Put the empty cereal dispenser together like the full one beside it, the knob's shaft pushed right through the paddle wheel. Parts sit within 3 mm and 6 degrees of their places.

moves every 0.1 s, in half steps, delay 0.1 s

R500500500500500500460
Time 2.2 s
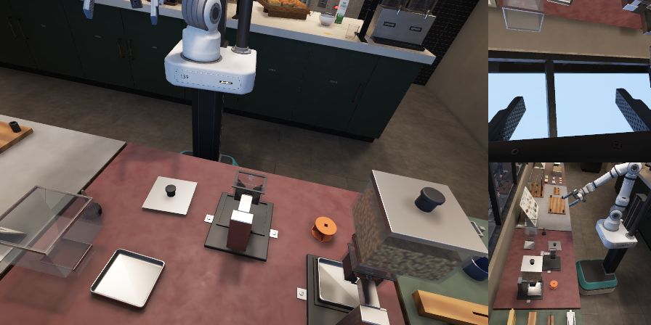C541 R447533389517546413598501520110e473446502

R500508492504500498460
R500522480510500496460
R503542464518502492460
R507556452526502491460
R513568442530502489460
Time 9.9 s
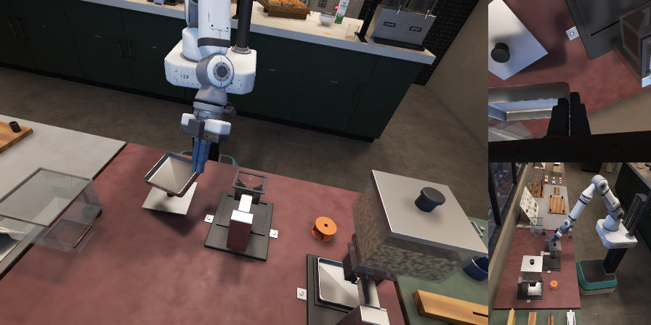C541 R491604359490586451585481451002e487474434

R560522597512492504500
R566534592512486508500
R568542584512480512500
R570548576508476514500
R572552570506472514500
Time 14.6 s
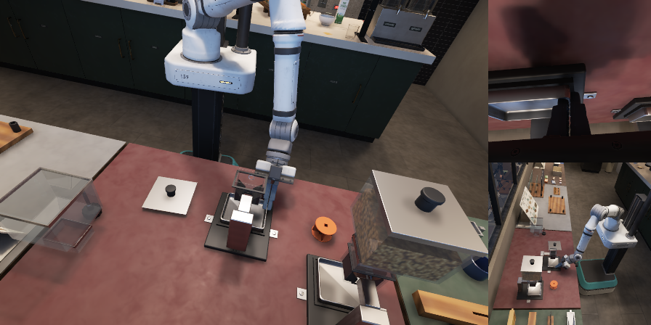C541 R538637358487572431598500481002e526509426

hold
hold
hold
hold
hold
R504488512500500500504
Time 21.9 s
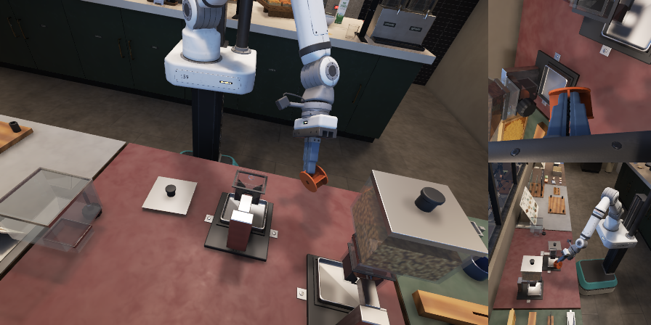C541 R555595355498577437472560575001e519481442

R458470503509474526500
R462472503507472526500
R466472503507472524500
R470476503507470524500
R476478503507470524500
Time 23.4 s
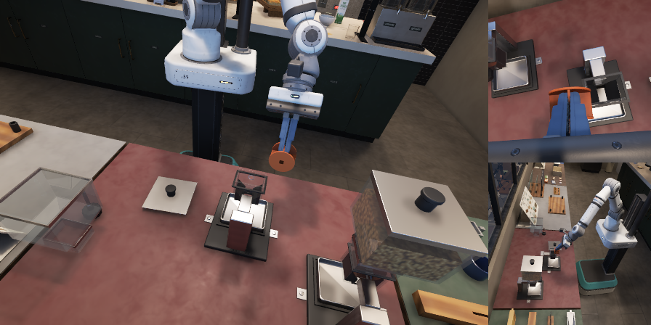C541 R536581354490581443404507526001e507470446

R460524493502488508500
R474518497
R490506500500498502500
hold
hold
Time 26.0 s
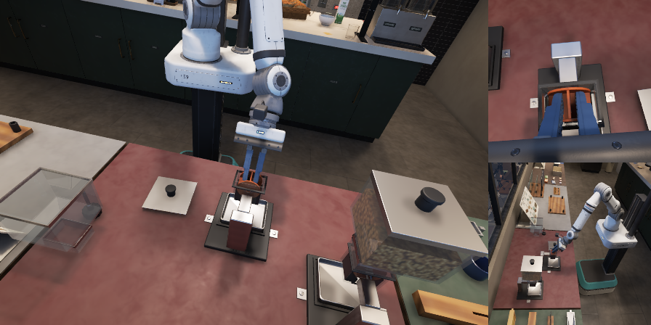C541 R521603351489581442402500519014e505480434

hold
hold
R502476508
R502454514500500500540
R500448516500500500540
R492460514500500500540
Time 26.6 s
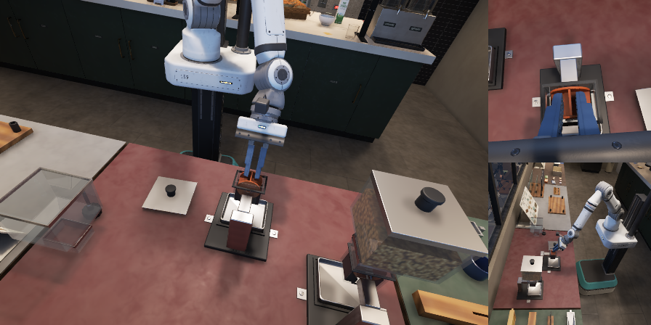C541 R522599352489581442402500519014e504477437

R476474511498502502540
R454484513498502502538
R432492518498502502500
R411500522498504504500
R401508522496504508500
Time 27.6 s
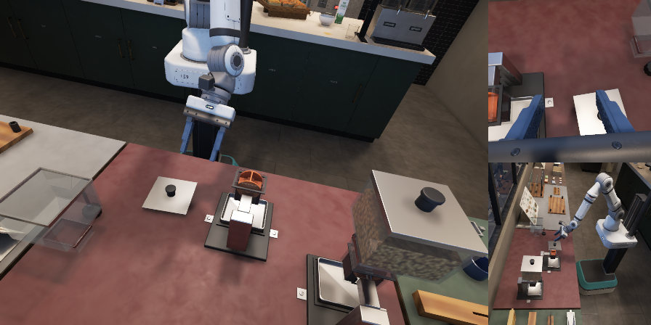C541 R486597361479576439403491522062e488470439

R402544508488492516500
R404546506486490512500
R408548500484490504500
R410548498484492496500
R408546494484496492500
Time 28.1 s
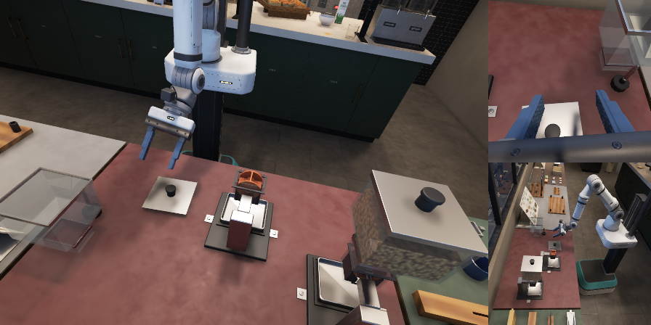C541 R460608363476566429403482516062e474480427

R406544492486500490500
R404544492488502488500
R406544494488504488500
R416550496488504488500
R430556498490504490500
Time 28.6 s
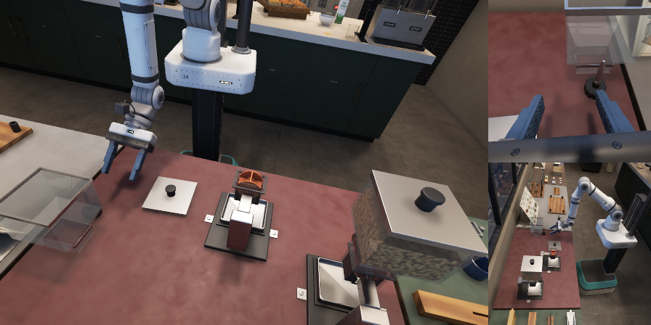C541 R436621361482559421402494517062e450494420

R452556497494502494500
R472546495
R490526496
R496510498
hold
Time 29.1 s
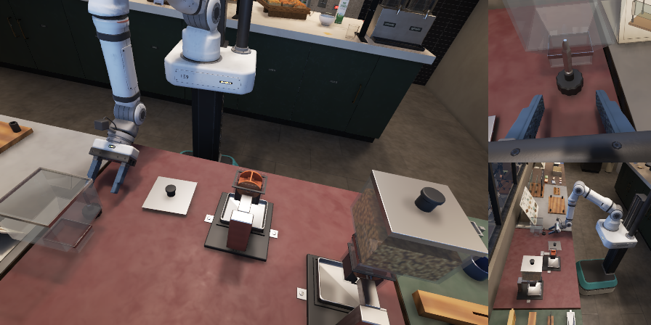C541 R424633360484556419402500519062e437508417

R500500502500500498500
hold
hold
R516480510496490496494
R532462521494480492500
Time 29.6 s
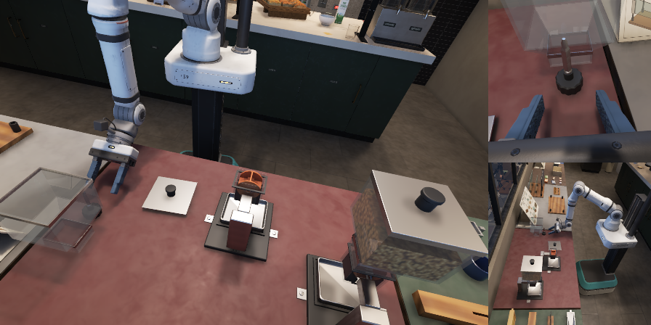C541 R424633360485556419402500519062e437508417

R541452527492472488500
R543454525492468486500
R538464519494464486500
R530474513494462488500
R516486504496462490500
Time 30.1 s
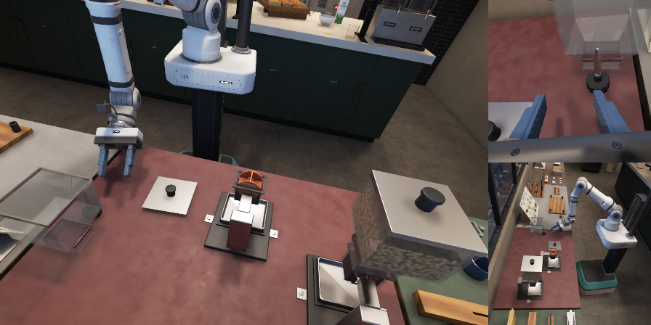C541 R434623366510552415401511494056e432500423

R500498498498462494500
R476514487500462502500
R456526479500462508500
R439538473500466512500
R429544468500470516500
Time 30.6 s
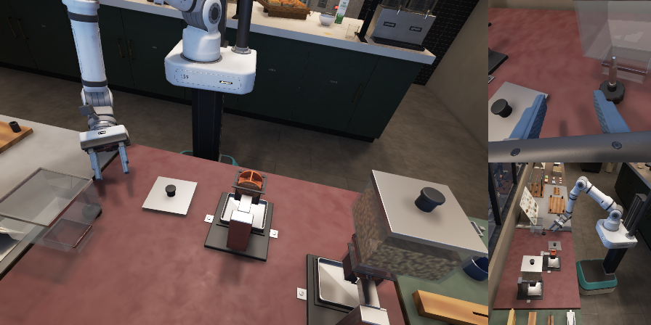C541 R431624364539550423409512461056e421504427

R431542470500478518500
R441536477498484516500
R466520487
hold
R500498500
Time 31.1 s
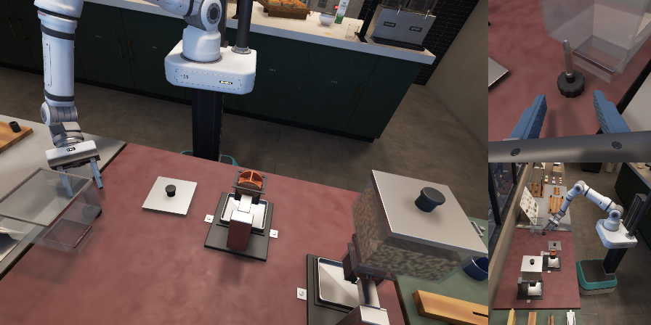C541 R416634357546555431417500445056e413517428

hold
R502502496
R512514482502500502500
R523524469502502502500
R525528465
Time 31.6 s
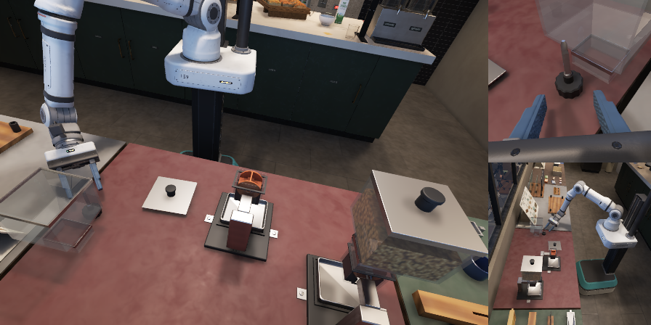C541 R417634356546555431417500445056e414517427

R521524468
R517520476
R512514480
R506510490
R502502496
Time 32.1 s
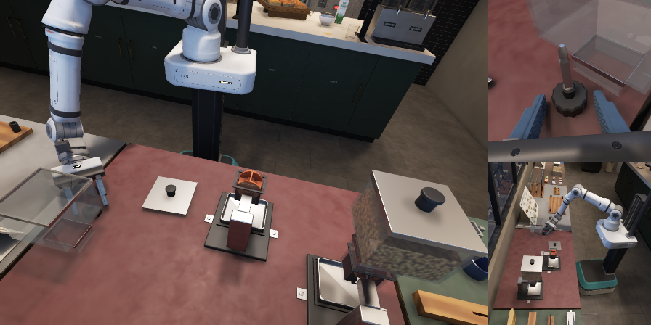C541 R422641348545556430416500446056e418524422

hold
hold
R500500500500500500460
R500500500500500500460
R500500500500500500460
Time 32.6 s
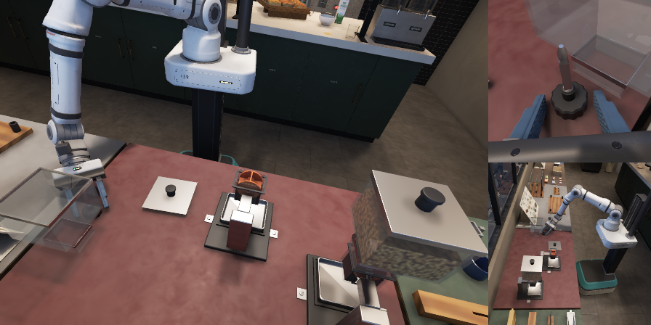C541 R422641348545556430416500446056e418524421

R500500500500500500460
R500500500500500500460
R500500502500500500490
R500500502500500500490
R500500500500500500490
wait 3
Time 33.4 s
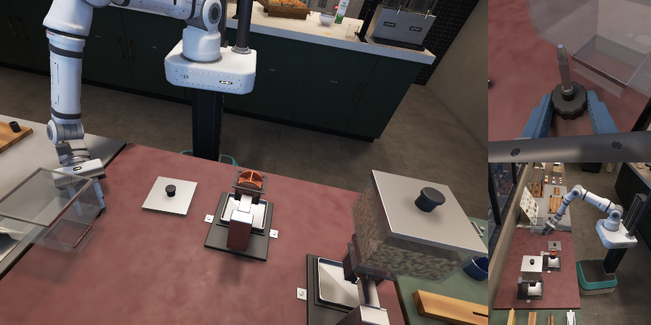C541 R422641348545556430416500446040e418524421

hold
R504488520
R509474538
R511460552
R513454552
R515450542
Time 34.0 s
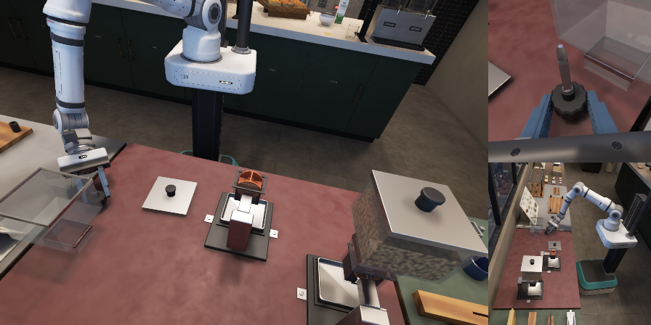C541 R424635356545556430416500446040e417518424

R519448530502504498500
R535442523508510496500
R551436523512516494500
R567432530514522492500
R575432534516528492500
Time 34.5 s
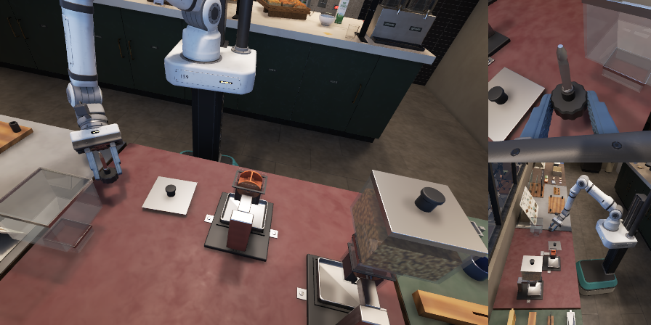C541 R433620364540559430411506454040e423500429

R573434528518530496500
R572436516518532502500
R568438500516534508500
R568438486514532510500
R575438474510528508500
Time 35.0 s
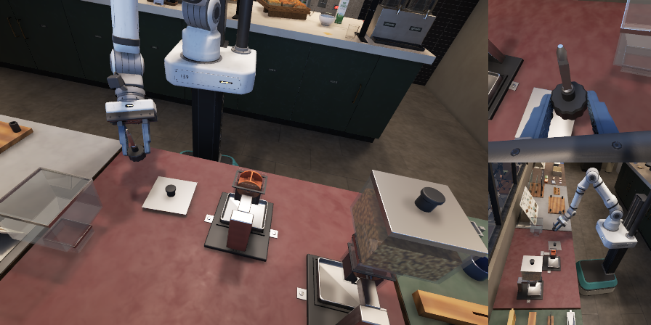C541 R452603368519569430402509483040e447476435

R581438466506524504500
R589442472506520498500
R594446480508518494500
R598454488510514490500
R594462496512508488500
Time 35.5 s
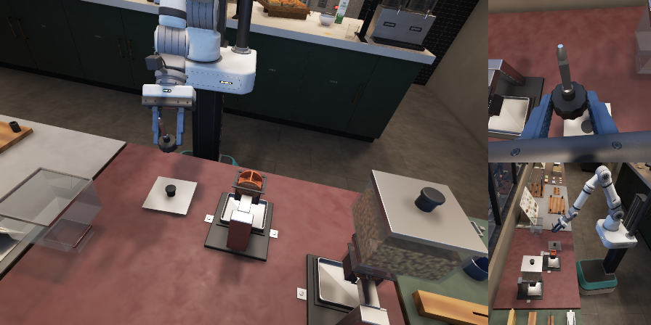C541 R475588361505575434401510504040e471464445

R570480508514504492500
R540498519516502496500
R515516534522502499500
R503526548530502503500
R497528556534500505500
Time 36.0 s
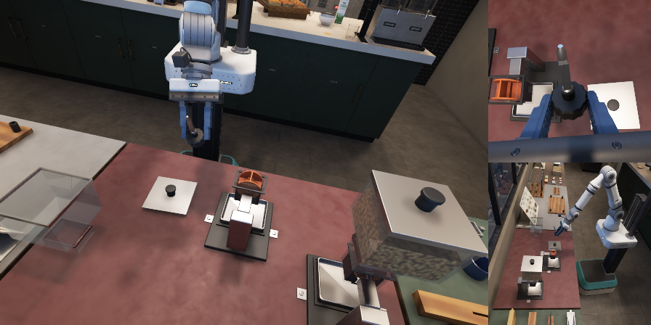C541 R487587366506584447401513509040e478461450

R497526556532500505500
R501516544526502503500
R509506530520502502500
R526492517518504502500
R540482509520506504500
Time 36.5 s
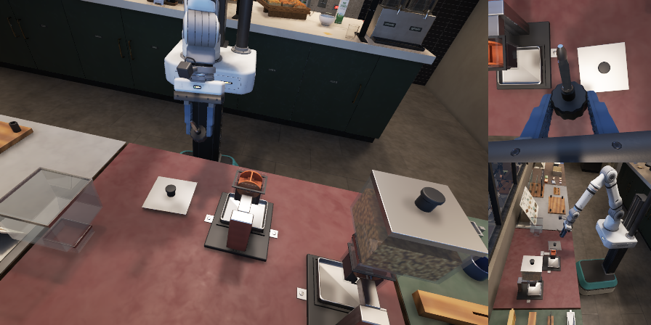C541 R488591377503595468401507513040e480461450

R550480495522506507500
R554488483524506507500
R555500477522504505500
R549508477516502500500
R530508487508502498500
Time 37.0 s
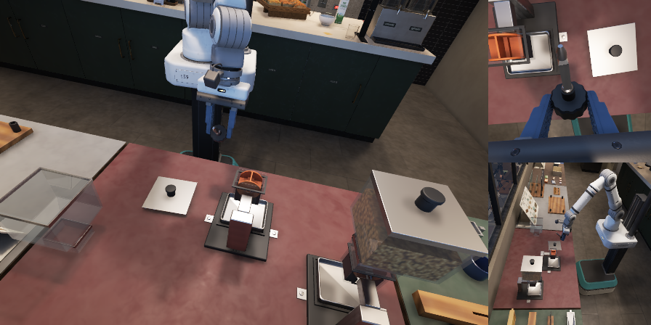C541 R502589375497599487402499519040e487464447

hold
R500500502500500498500
hold
R500500500
R502500500500500500505
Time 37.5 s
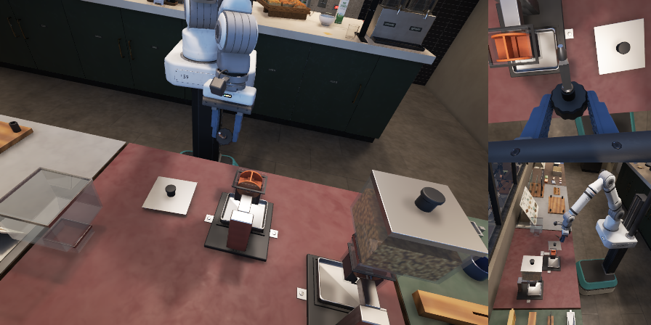C541 R504590374498599489402500519040e488466444

R506502504506500500500
R510506510514500500500
R516512516520502498500
R520514520524502499500
R525518525530502499500
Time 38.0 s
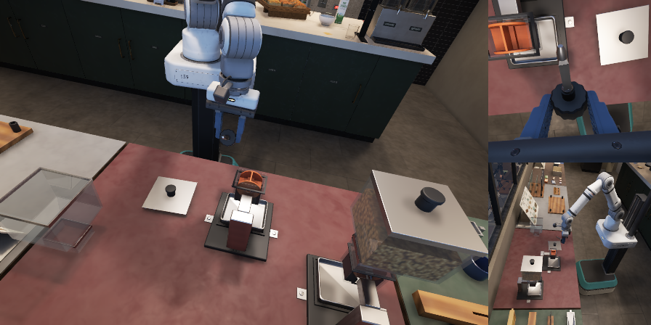C541 R507592376498600500402498520040e490468441

R531520527536502497500
R533524529538502497500
R533524529540502497500
R533522529540502497500
R533522525538502497500
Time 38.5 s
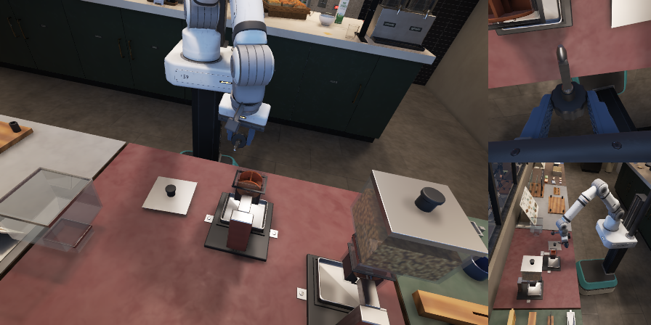C541 R515597383500595533402494520040e494478432

R534522521538502499500
R534524519536502499500
R540530509522502499500
R542536497510502498500
R532528485
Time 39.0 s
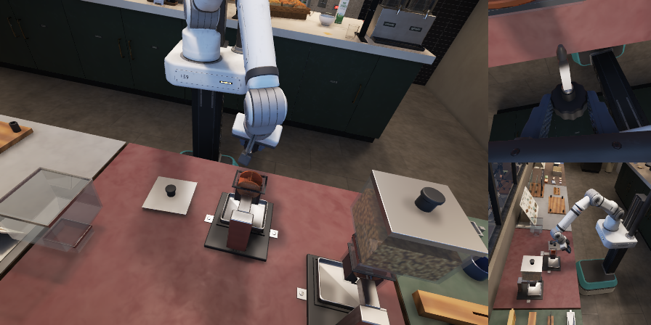C541 R524604387502582557402489519040e500494421

R517520474
R503508466
R495502464
R491498462
R491500464
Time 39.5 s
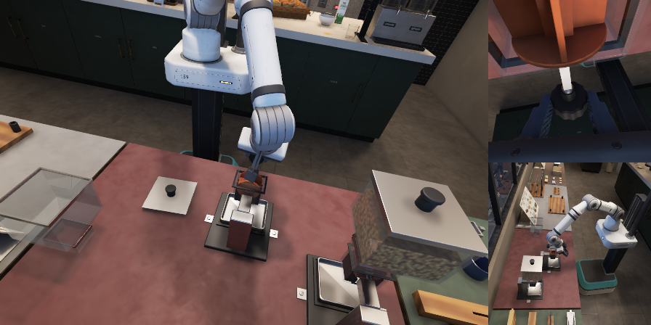C541 R527608380503582558402489520040e502503416

R493500466
R495498470
R496498480
hold
hold
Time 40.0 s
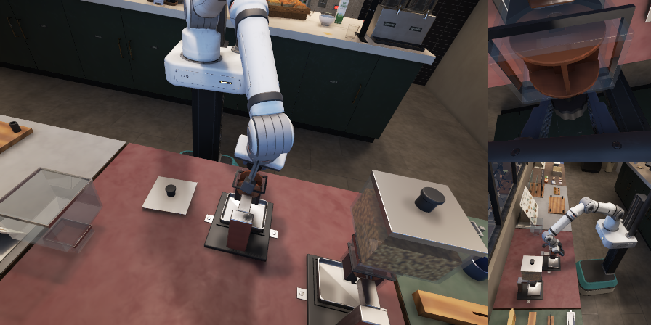C541 R525608372503582558402489519040e501509413

hold
R498498492
R496498484
R495500478
R495500476498500500500
R496500480492498502500
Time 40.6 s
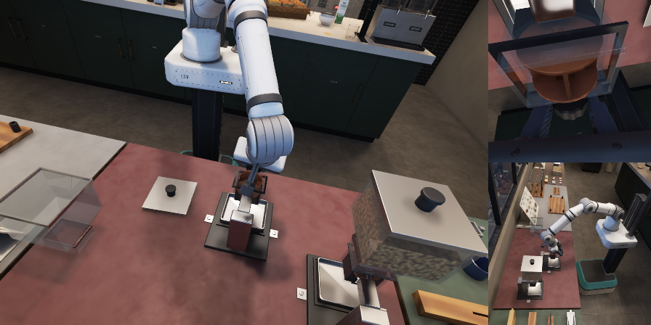C541 R525608370503582558402489520040e500512412

R498500488486498504500
R500500492480498504500
R498498492478498503500
R498498492484498504500
R498498492
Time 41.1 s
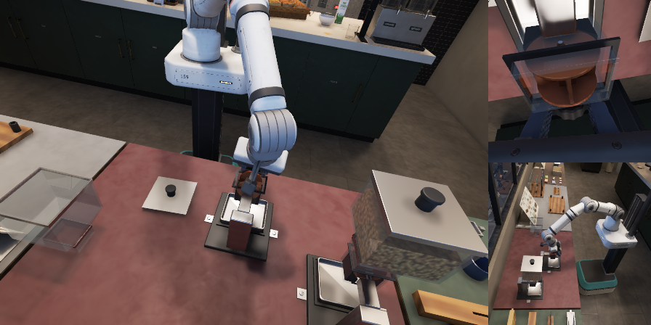C541 R524608366500588548402490519041e501508414

hold
hold
R500500498
R500502498498500500513
hold
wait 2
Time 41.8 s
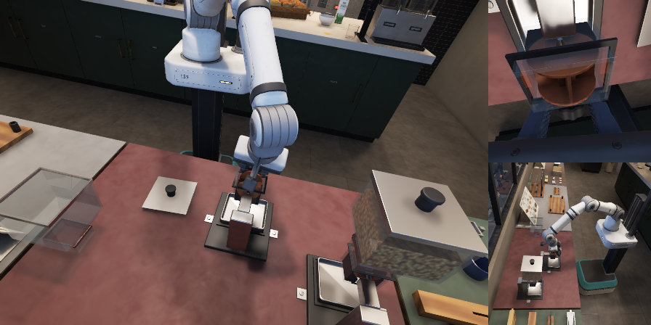C541 R524608366499589545402489519048e501507414

hold
hold
R500498500
R500484498492500502500
R500470496484500504500
R500460496480498504500
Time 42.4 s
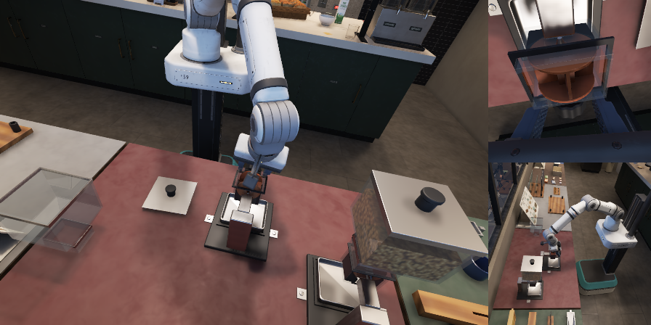C541 R524606365498591541402489519053e501505415

R498466498480498504500
R500480498
R500492500496500502500
hold
hold
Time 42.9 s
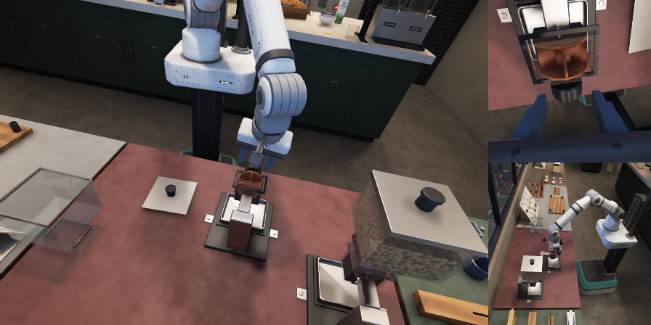C541 R524601365496595530403489520053e501495421

R490480496498502500474
R476462487494502500500
R454456479488504500500
R433464474482506498500
R413472474480498494500
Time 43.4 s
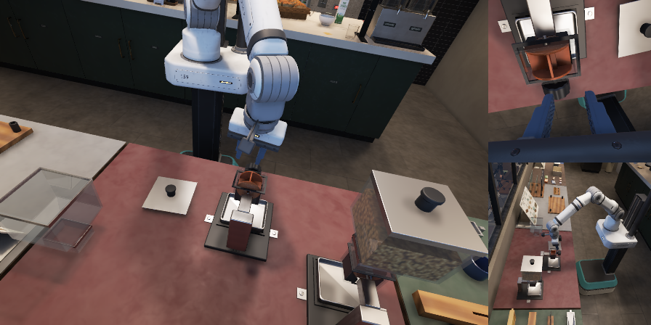C541 R517594361497597525403491522032e498490423

R398480478480486490500
R392488481482478490500
R392492485480476490500
R392494481478480493500
R390494477476486495500
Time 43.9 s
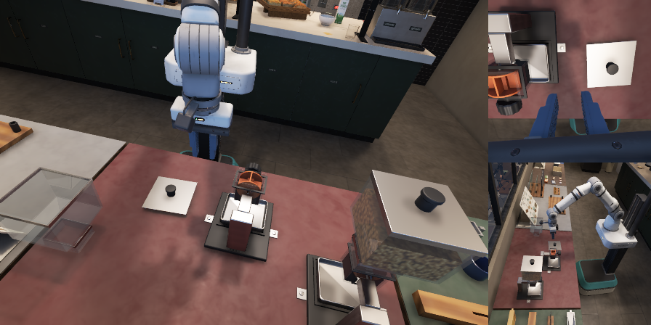C541 R490590356504600507400503509027e482480428

R391494471476494499500
R391494467474502501500
R393492465474508503500
R393492465474510505500
R391494467474512507500
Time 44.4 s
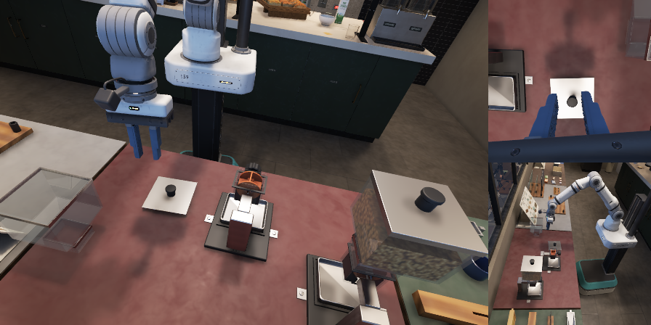C541 R462588348503599485400504507027e468476431

R393498469474514507500
R405506476478512507500
R420518482482510508500
R446530487488506506500
R470536491492504504500
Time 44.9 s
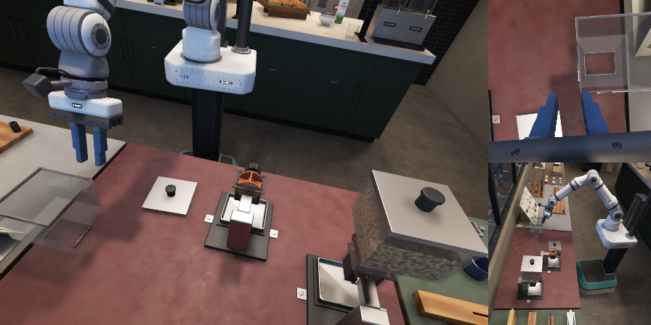C541 R437590341495594466401501516027e457476432

R488524496
hold
hold
hold
hold
R496516488
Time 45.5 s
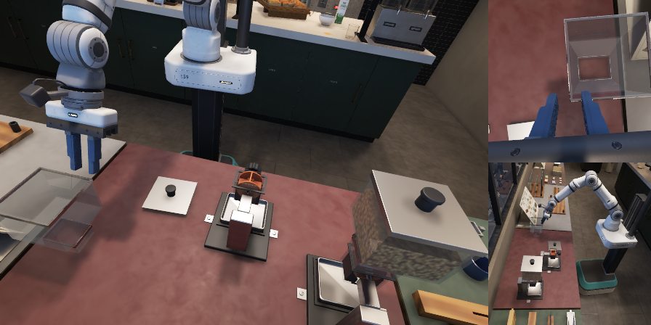C541 R435594340493593463402500517027e455479430

R493532478500502500500
R493542474
R495542478500502500500
R496536484
R498530488
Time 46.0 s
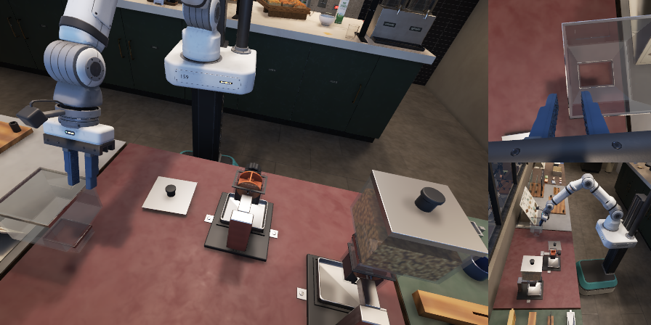C541 R433602336493593464402500519027e454486424

R498524490
R498520494
R498510496
hold
hold
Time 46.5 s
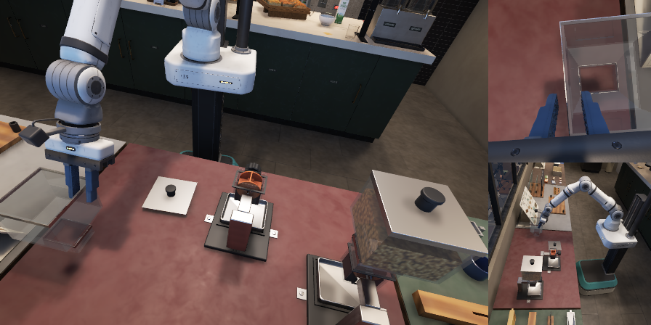C541 R433608333493593464402500519027e453491421

hold
R500500500500500500472
hold
hold
hold
hold
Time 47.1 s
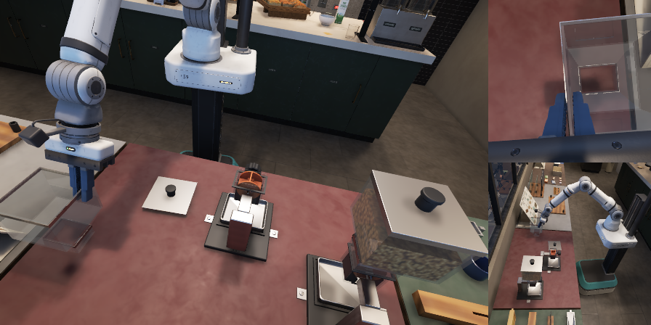C541 R433608333493593464402500519003e453491421

hold
hold
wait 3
R500478500
R500458500
R500446500
